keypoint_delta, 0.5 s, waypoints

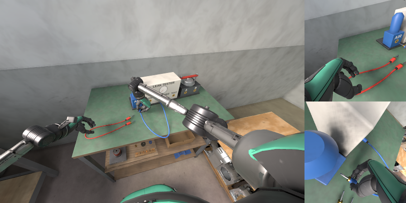R -74 512 455, -41 91 -11, 85 42 32, 10, tips 14 35 124, 23 59 125, 7 60 125, -10 43 56, -22 42 50. L -323 495 301, 39 91 15, 35 0 -94, 27, tips 15 -26 124, 24 -67 125, 6 -68 125, -10 -40 66, -21 -39 59. Base. Camera 1384, 1 69 72, 100 -1 0

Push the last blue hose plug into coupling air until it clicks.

R497498512508504506492496498t503516494i499492498m499491496r500499500l500500500 L500500500499500504502500496t500500500i500500500m500500500r500500500l499500499 B500500500
